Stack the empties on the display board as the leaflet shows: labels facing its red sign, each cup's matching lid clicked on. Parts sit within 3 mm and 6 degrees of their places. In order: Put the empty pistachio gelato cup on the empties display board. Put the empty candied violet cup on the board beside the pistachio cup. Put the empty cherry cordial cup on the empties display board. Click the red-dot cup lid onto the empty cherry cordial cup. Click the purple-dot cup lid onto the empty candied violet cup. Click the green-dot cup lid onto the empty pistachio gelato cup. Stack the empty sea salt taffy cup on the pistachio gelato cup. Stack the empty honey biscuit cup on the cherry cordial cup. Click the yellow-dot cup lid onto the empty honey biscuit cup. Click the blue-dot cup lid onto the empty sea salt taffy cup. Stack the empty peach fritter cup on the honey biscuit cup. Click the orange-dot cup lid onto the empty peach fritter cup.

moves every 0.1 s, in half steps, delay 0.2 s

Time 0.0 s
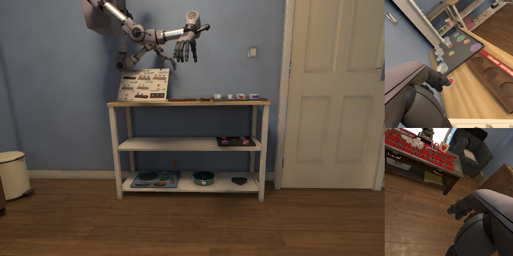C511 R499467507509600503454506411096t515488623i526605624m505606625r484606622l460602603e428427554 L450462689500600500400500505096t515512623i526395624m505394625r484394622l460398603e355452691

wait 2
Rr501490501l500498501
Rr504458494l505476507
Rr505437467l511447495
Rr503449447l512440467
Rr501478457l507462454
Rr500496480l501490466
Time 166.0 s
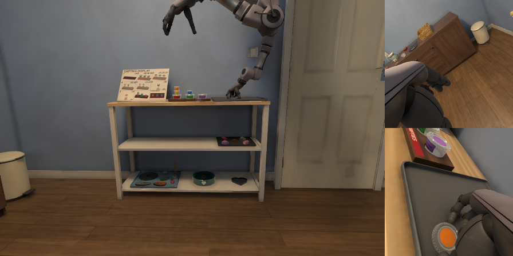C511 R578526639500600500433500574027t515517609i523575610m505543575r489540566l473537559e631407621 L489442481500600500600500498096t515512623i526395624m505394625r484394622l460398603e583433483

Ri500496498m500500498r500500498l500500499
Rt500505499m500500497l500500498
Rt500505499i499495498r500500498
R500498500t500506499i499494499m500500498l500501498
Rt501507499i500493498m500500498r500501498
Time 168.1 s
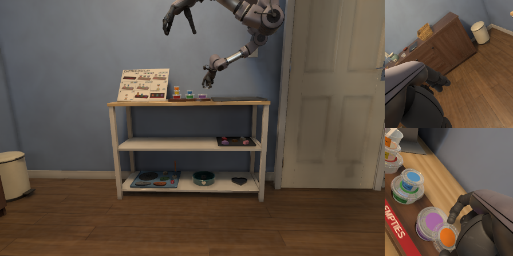C511 R526503647500600499466501594025t515519609i523575610m505544567r488541559l473539554e610425611 L489442481500600500600500498096t515512623i526395624m505394625r484394622l460398603e583433483

R398470516501520501500
R398470516500520500500t503519494i499481492m500500499r500500499
R398470516500522500500t503520493
R395472516500522500500t501513496i499490497m500500499r500500499l500501499
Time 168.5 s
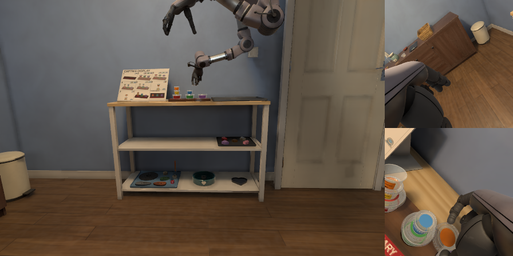C511 R503497650499600500482500598025t515519609i523574610m505545566r488542558l473539553e587433611 L489442481500600500600500498096t515512623i526395624m505394625r484394622l460398603e583433483

R396476515501520499500t500508498m500500499
R416482514501516499500t498484505i500506507m500499509r500498508l501498507
R456492507t498485506i500504507
R493500502500502500500t499491504i500501505
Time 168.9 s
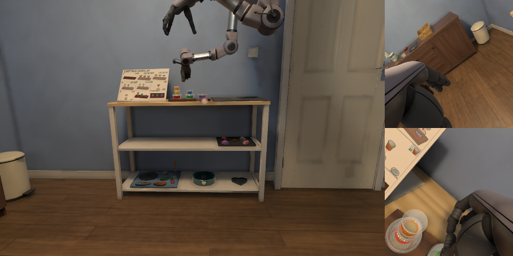C511 R484492653499600499496501600000t517541603i522554602m505545565r488542557l472540552e562435613 L489442481500600500600500498096t515512623i526395624m505394625r484394622l460398603e583433483

Ri500497501
Rt500504500i500495500r500500501
Rt500506500i500495500
Rt500506500i500495500
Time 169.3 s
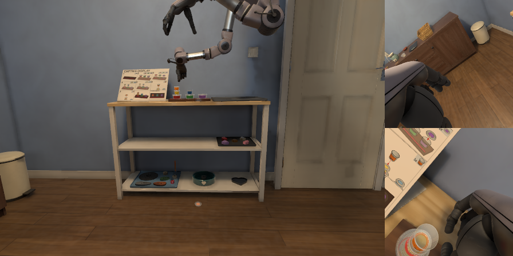C511 R475490654500600500502500600006t516530608i522557609m505544574r489540566l473537560e555434613 L489442481500600500600500498096t515512623i526395624m505394625r484394622l460398603e583433483

R500500500t500505500i500496500
Rt500504500
Rt500504500
R507500504t499500500i501507500
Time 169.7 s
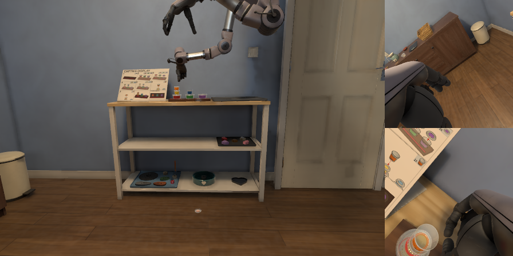C511 R475490654500600500502500600000t516536608i521551610m505544574r489540566l473537560e555434613 L489442481500600500600500498096t515512623i526395624m505394625r484394622l460398603e583433483

R533500514t500495500i501510500
R562500526t500491500i501512500
R583502536t500489501i501511500
R590504540t500489501i501511500
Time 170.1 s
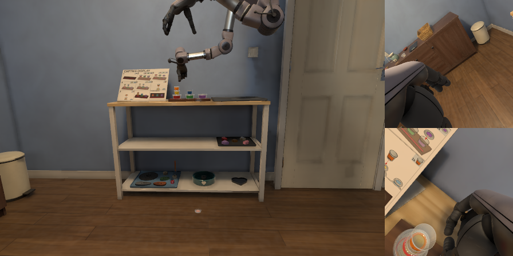C511 R477490655500600500502500600000t515538608i521554610m505544574r489540566l473537560e558434614 L489441481500600500600500498096t515512623i526395624m505394625r484394622l460398603e583433482

R593508540t500489500i501511500
R595510541t500489499i501511500
R592512541t500490502i501509503
R589514539
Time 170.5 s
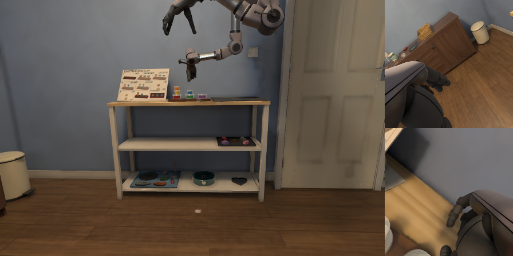C511 R497491664500600500502500600019t515523609i523570610m505544574r489540566l473537560e577433623 L489442481500600500600500498096t515512623i526395624m505394625r484394622l460398603e583432482

R580516533i500503502
R562512526
R531506514
hold
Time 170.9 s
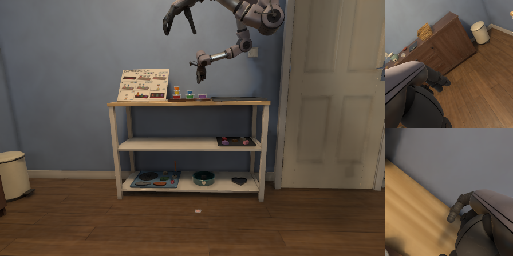C511 R516494672500600500502500600033t515513611i524579612m505544574r489540566l473537560e595427633 L489442481500600500600500498096t515512623i526395624m505394625r484394622l460398603e583432482

hold
hold
R494500476492494501500
R486498450485486502500
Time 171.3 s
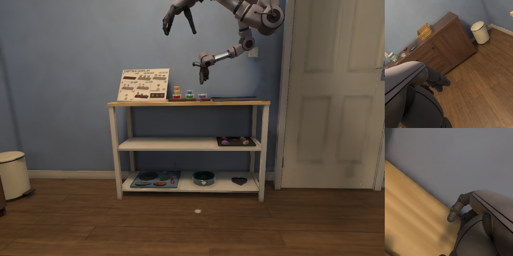C511 R520495674500600500502500600034t515513611i524580612m505544574r489540566l473537560e598425636 L489442481500600500600500498096t515512623i526395624m505394625r484394622l460398603e583433482

R482498430479480503500
R477496421475478502500
R475496417473476500500
R472496414473476500500
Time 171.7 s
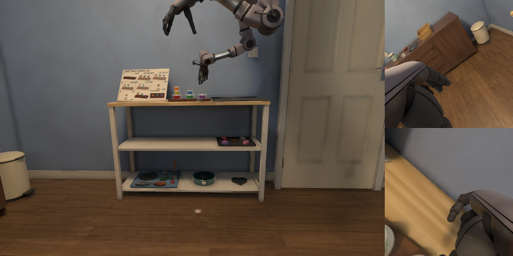C511 R518494664499599490493510599034t515513611i524580612m505544574r489540566l473537560e600425632 L489442481500600500600500498096t515512623i526395624m505394625r484394622l460398603e583433483

R475498414474478499500
R475498417473478497500
R472496414471476496500
R474496415473476495500
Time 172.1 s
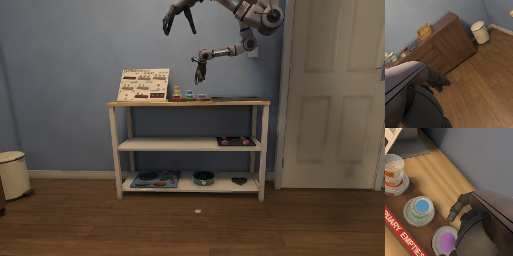C511 R512494645503596471476528593034t515513611i524580612m505544574r489540566l473537560e598429623 L489442481500600500600500498096t515512623i526395624m505394625r484394622l460398603e583433483

R472498414473478495500
R474498415474478493500
R477498429480480493500
R482498444484486494500
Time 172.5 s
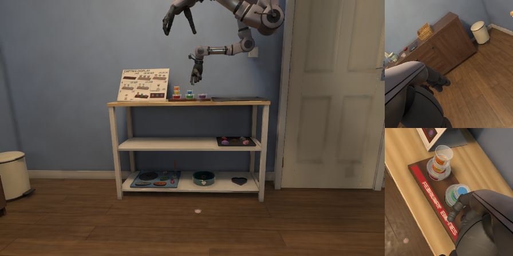C511 R507493625512588454462547580034t515513611i524580612m505544574r489540566l473537560e591432613 L489442481500600500600500498096t515512623i526395624m505394625r484394622l460398603e583433483

R491500471490494496500
R496500489496498499500
R500500500
hold
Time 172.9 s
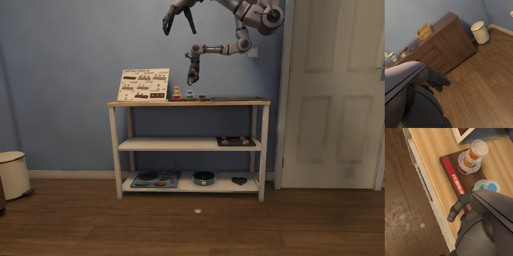C511 R503492613521581446457557569034t515513611i524580612m505544574r489540566l473537560e585434606 L489442481500600500600500498096t515512623i526395624m505394625r484394622l460398603e583433483

hold
hold
B500500501
B501500504
B502501509
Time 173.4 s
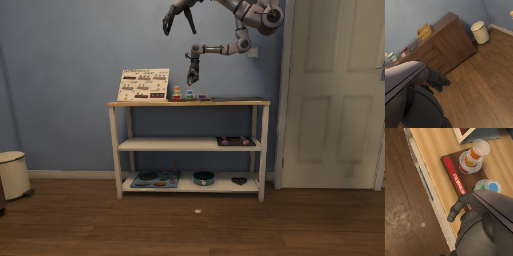C511 R503492613521581445457558569034t515513611i524580612m505544574r489540566l473537560e585434606 L489442481500600500600500498096t515512623i526395624m505394625r484394622l460398603e583433483

R500500500 B502502515
B503502520
B504502524
B505502528
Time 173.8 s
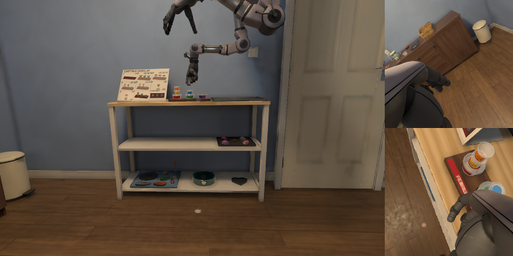C511 R501492611523581446455558568034t515513611i524580612m505544574r489540566l473537560e583434606 L490442478500600500600500500096t515512623i526395624m505394625r484394622l460398603e585433482

B505503533
B506504538
B507504543
B507505547
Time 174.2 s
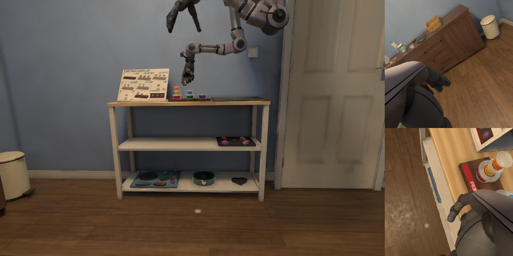C511 R495492603527581448449558564034t515513611i524580612m505544574r489540566l473537560e576434605 L495442471500600500600500509096t515512623i526395624m505394625r484394622l460398603e588432482

B508505552
B509505555
B509505558
B510506562
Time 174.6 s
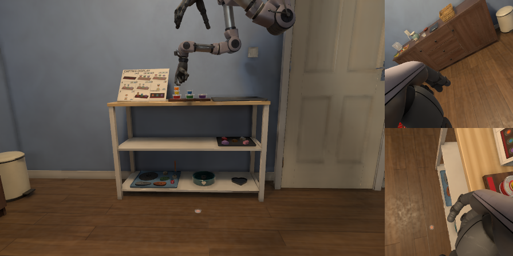C511 R485492589534581452441558556034t515513611i524580612m505544574r489540566l473537560e565434602 L504442457500600500597500523096t515512623i526395624m505394625r484394622l460398603e595432482

B511507566
B511507569
B511507571
B512508575
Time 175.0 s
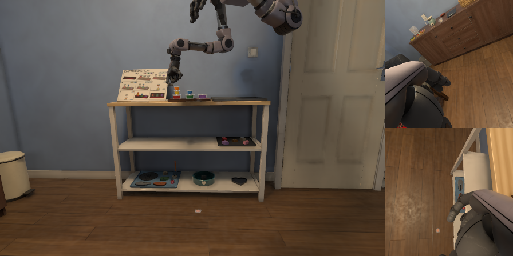C511 R475492569543581460432558544034t515513611i524580612m505544574r489540566l473537560e552434597 L518442443500600500591500540096t515512623i526395624m505394625r484394622l460398603e603432484

B512508578
B512508579
B513508583
B513508582
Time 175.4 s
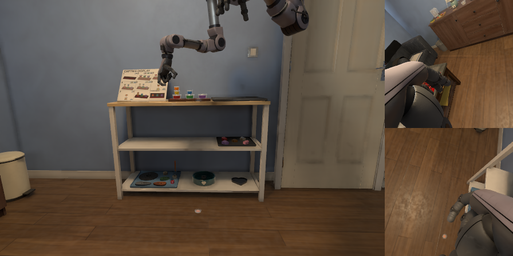C511 R469492542550581470424558528034t515513611i524580612m505544574r489540566l473537560e537434587 L538441429500600500580500559096t515512623i526395624m505394625r484394622l460398603e612432488

B513509584
B513509586
B514509588
B514509588
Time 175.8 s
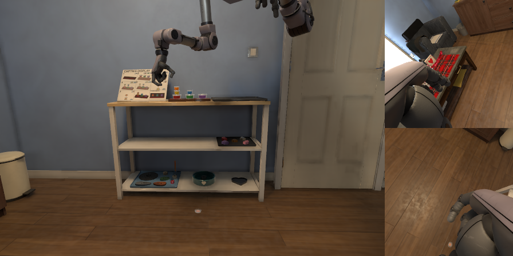C511 R469492512556581483419558508034t515513611i524580612m505544574r489540566l473537560e524434572 L564442420500600500563500578096t515512623i526395624m505394625r484394622l460398603e621432495

B514509587
B514509588
B514509588
B513509586
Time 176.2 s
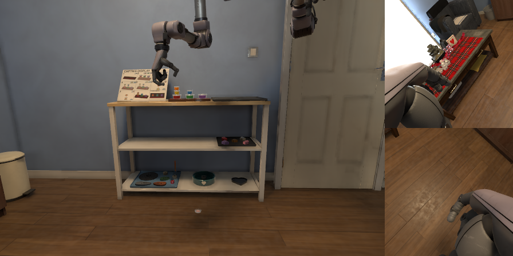C511 R477492481559581499420558487034t515513611i524580612m505544574r489540566l473537560e515434553 L593442417500600500541500591096t515512623i526395624m505394625r484394622l460398603e629432504

B513508584
B513508584
R499500499500500500500 B513508583
R500500500 B513509582
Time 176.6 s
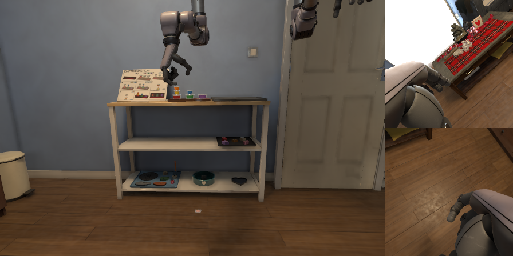C511 R493492454557581514426558466034t515513611i524580612m505544574r489540566l473537560e511434533 L622442421500600500516500599096t515512623i526395624m505394625r484394622l460398603e633432515

B513509580
B512508577
B511507575
B511507572
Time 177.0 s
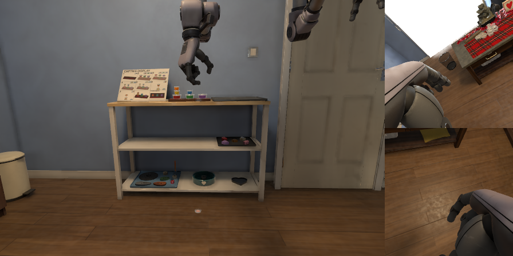C511 R514492432552581528436558449034t515513611i524580612m505544574r489540566l473537560e512434513 L647442432500600500491500600096t515512623i526395624m505394625r484394622l460398603e635432526

B511507570
B511506565
B510506562
B509506560
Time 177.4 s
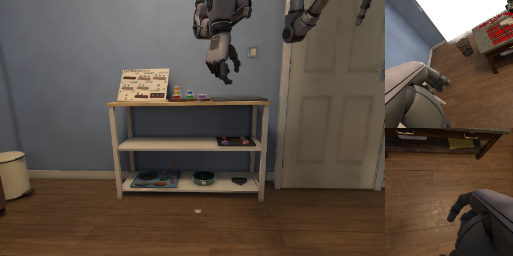C511 R536492418544581538449558437034t515513611i524580612m505544574r489540566l473537560e517434497 L666441447500600500469500595096t515512623i526395624m505394625r484394622l460398603e634432536

B509506555
B508505552
B508504548
B507504544
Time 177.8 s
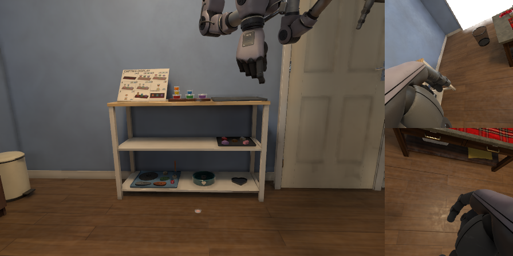C511 R557492410537581546461558428034t515513611i524580612m505544574r489540566l473537560e523434484 L679442462500600500453500588096t515512623i526395624m505394625r484394622l460398603e632432544

B506504539
B505503534
B505503529
B504502525
